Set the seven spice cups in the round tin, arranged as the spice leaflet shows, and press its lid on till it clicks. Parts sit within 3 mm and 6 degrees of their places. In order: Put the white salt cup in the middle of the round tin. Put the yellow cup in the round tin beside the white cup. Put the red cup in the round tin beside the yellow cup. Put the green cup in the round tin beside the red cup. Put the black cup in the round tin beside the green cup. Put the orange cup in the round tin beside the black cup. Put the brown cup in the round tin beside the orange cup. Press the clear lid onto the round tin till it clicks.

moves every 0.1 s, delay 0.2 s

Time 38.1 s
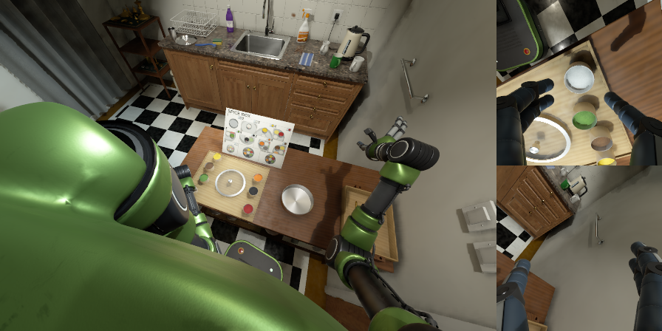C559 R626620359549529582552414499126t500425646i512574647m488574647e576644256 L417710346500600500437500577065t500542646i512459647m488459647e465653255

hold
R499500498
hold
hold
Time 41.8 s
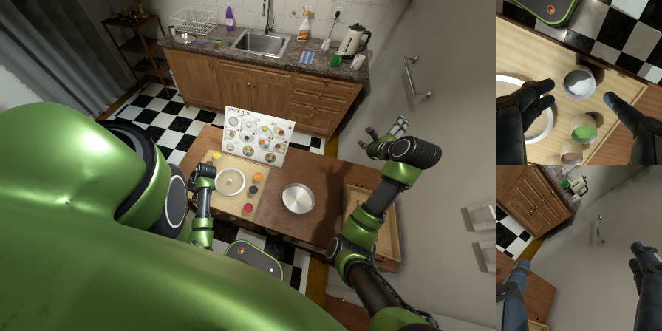C559 R626619359549529582552414499126t500425646i512574647m488574647e576644256 L436711336500600500400500502063t500541646i512460647m488460647e459653249

hold
L499504499
L499510498
L499519498
L499525498
L499524499
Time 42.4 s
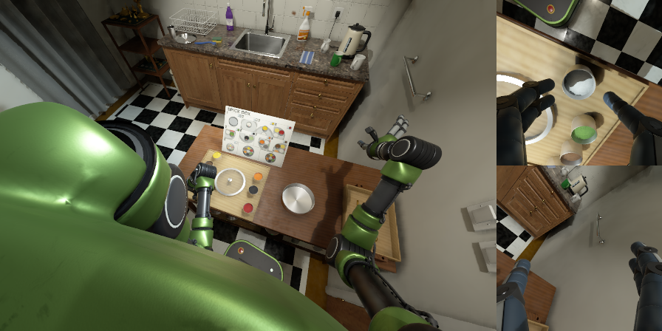C559 R626619359549529582552414499126t500425646i512574647m488574647e576644256 L436713336500600500400500502063t500541646i512460647m488460647e459653250

L500519499
L500511499
hold
hold
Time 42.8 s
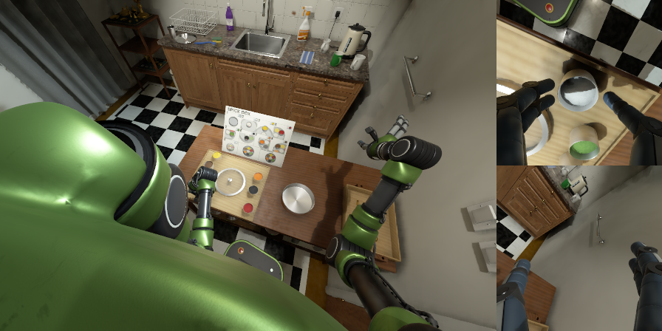C559 R626619359549529582552414499126t500425646i512574647m488574647e576644256 L436720336500600500400500502063t500541646i512460647m488460647e459654250

Lt500496500i500504500m500504500
L500500499t500488500i500512500m500512500
Lt500496500i500503500m500503500
Lt500498500i500502500m500502500
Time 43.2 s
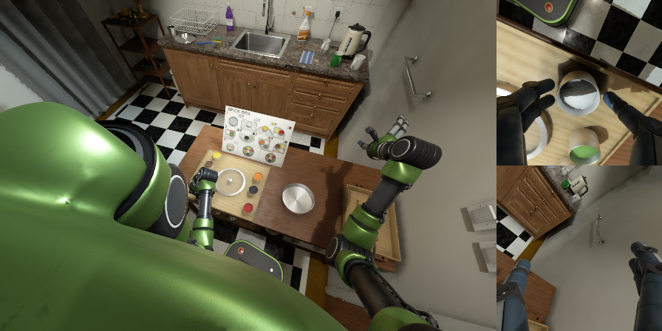C559 R626619359549529582552414499126t500425646i512574647m488574647e576644256 L436721336500600500400500502055t500537646i512464647m488464647e459654250

Lt500498499i500502499m500502499
Lt500493499i500505499m500505499
Lt500490498i500508499m500508499
Lt500490498m500508499
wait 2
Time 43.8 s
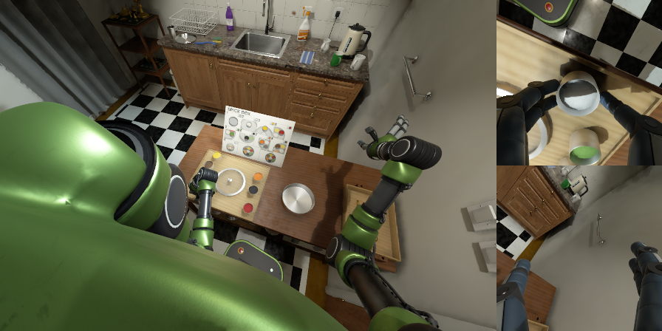C559 R626619359549529582552414499126t500425646i512574647m488574647e576644256 L436721336500600500400500502049t500533645i512467646m488467647e459654250

hold
hold
L499499500
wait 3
L500495499
